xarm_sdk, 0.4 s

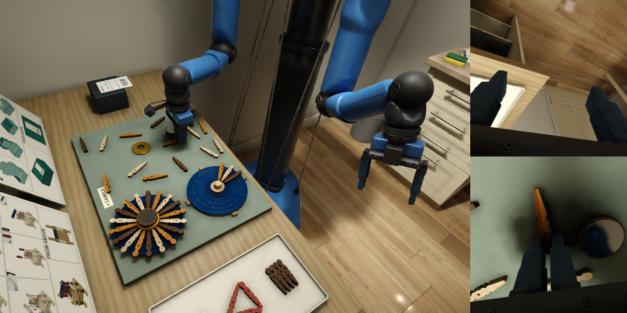R 386 -137 33, 0 0 -100, -30 -95 0, 11. L 325 461 201, 29 29 -91, -4 96 29, 94. Base. Camera 873 402 693, -59 -38 -72, -61 79 8
right.set_servo_cartesian([385.6, -136.9, 33.0, -180.0, -0.2, -17.6])
right.set_gripper_position(101)
left.set_servo_cartesian([325.2, 460.6, 200.9, 162.5, 16.6, 177.4])
left.set_gripper_position(850)
base.move(0.0, 0.0, 0.0)

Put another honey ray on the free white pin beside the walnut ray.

right.set_servo_cartesian([386.5, -96.1, 59.7, -179.9, -0.2, -18.7])
right.set_gripper_position(2)
base.move(-0.1, -0.1, 0.0)
